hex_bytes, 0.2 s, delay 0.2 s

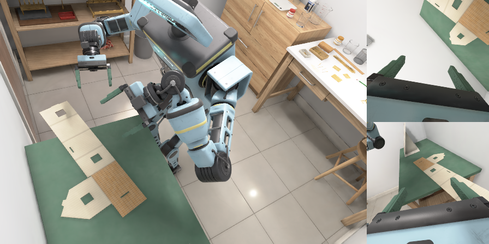R -194 804 759, 26 37 -89, -96 4 -27, 110. L -68 639 478, -74 59 -32, 63 46 -62, 110. Base. Camera 1759, 17 78 60, 98 -22 0

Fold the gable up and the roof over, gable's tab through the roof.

64980382381783D7C40007CE8C399D6EA81B5CE000800800800
